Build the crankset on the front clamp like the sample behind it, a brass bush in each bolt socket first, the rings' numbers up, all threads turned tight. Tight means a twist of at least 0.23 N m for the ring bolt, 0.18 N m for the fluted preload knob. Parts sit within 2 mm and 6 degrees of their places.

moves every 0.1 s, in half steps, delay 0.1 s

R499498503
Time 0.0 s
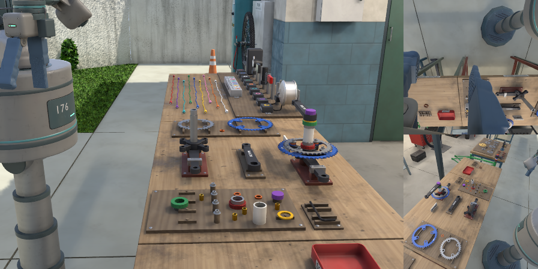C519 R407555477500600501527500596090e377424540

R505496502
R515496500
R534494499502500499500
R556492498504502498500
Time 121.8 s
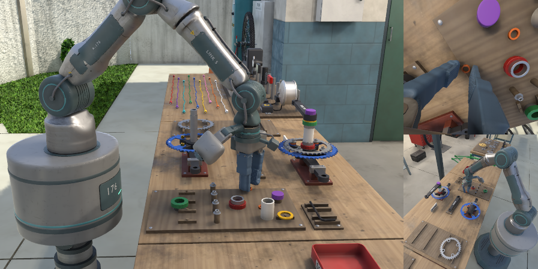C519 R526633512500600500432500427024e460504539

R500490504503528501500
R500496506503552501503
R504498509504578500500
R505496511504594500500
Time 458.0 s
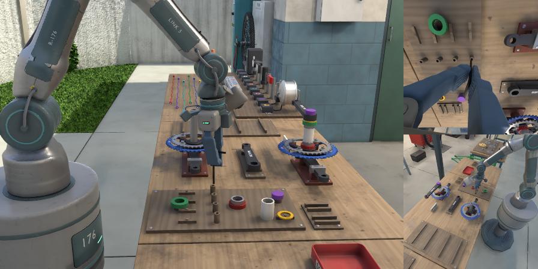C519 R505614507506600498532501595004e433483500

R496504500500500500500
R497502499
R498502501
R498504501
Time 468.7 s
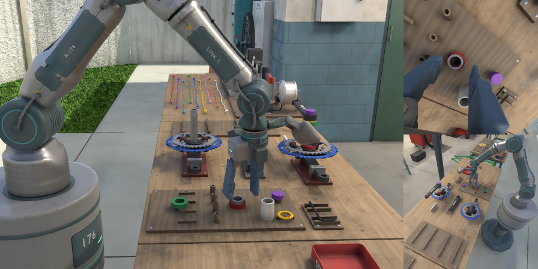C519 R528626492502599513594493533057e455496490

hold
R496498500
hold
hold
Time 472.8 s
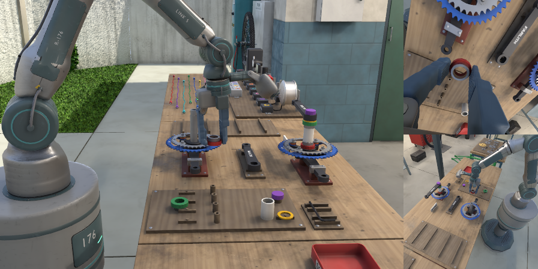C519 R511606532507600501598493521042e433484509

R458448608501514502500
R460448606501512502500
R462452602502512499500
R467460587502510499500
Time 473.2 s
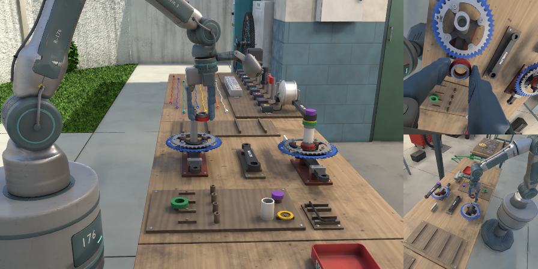C519 R502594558506600500599494510042e427483515

R473472570503508501500
R483494542
R491510519501502502500
R495512504
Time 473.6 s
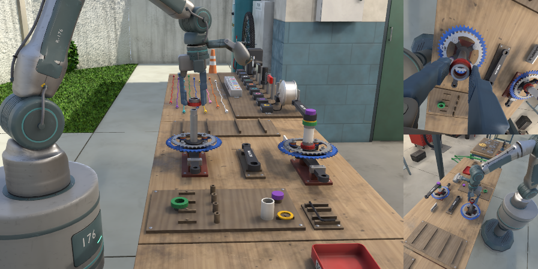C519 R497589573507600500600493504042e425483520

hold
hold
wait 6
R497498499
R497504499
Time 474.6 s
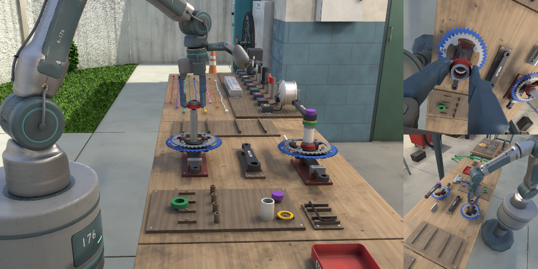C519 R496591574506600500600494504042e426484521

R497506499
R497506499
R499504498502502499500
R497506499
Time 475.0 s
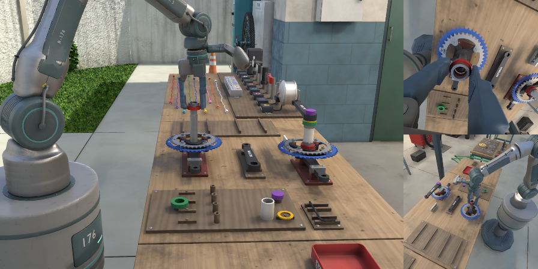C519 R496593574506600500600494504042e426484521

R497506497
R497504499
hold
hold
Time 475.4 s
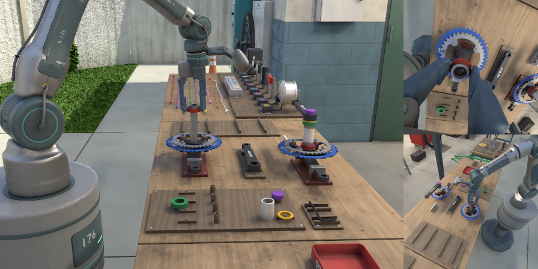C519 R496594574506600500600494503042e427484521

R497506499
R497518499
R497538499
R497552499
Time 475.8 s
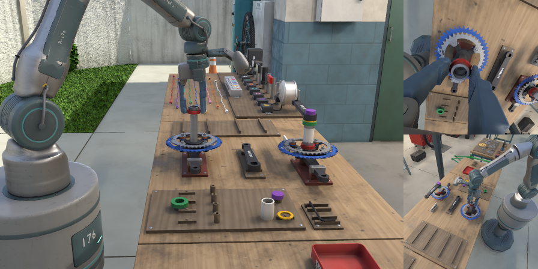C519 R496597574506600501600494503042e427485522

R497562499
R497562499
R497556499
R499546498
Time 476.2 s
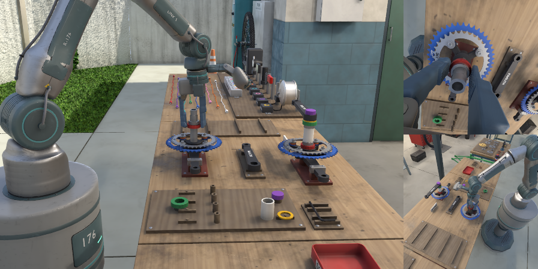C519 R496607574506600500600494503042e432488526

R497536499
R497528499
R497518499
R499510498
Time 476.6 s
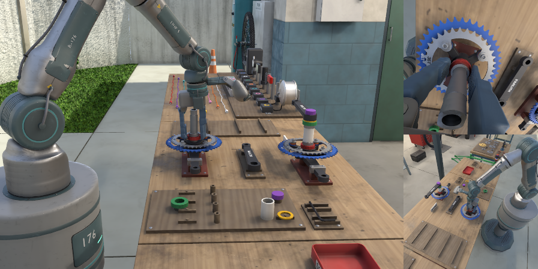C519 R496618574506600501600494503042e436491529

R497502499
R497500499
hold
R497498499499500498500
hold
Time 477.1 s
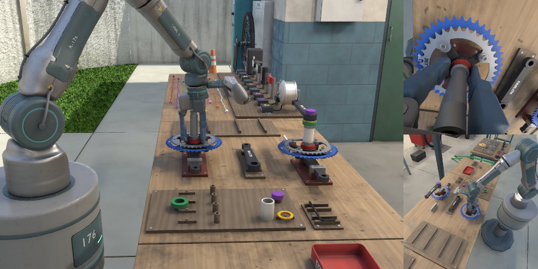C519 R496620574506600501600494503042e437491529

hold
R497500499500500500510
R497500499500500500509
hold
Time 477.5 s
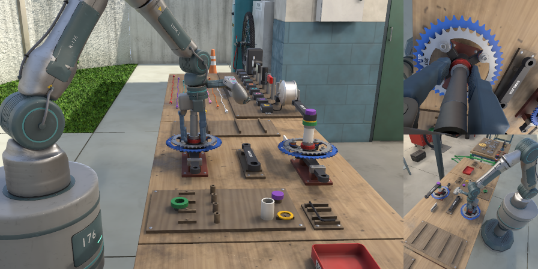C519 R496620574507600500600493503045e436491530

hold
R499498498
R501498497
R504494498
R502480499
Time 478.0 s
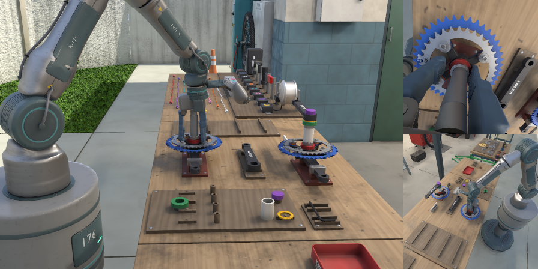C519 R496620574507600500600493503051e437491530

R497464499
R495464498
R498474494500500500494
R503490477
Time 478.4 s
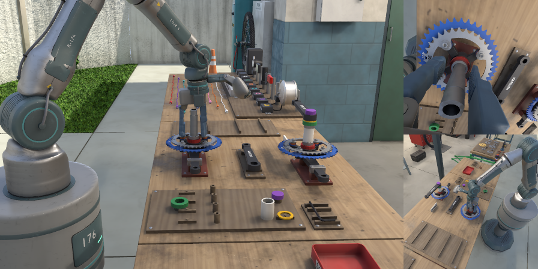C519 R497615574507600500600493503051e434490528

R509498453
R516502418
R522502391501500502500
R525504377
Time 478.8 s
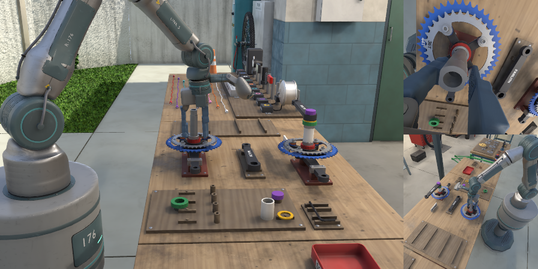C519 R498614568506600500600494503045e434488523

R526504376499500503500
R528504376
R533504376
R540504377498500501500
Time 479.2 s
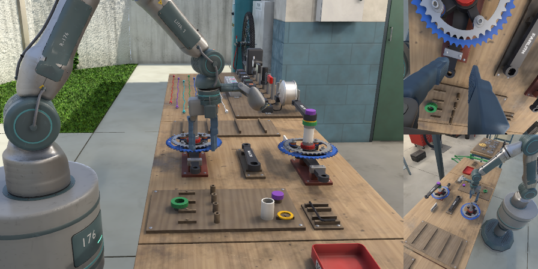C519 R504615542504600501600496503045e436486512

R546504381499500503500
R554506384
R560506388496500502500
R568504392496500502500
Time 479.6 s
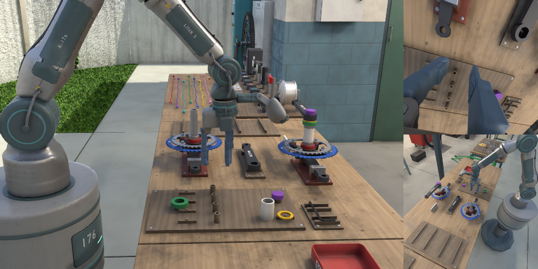C519 R514617514502600502600498503045e442488502

R571504395
R572504396498500501500
R570504402498500501500
R560504416498500501500
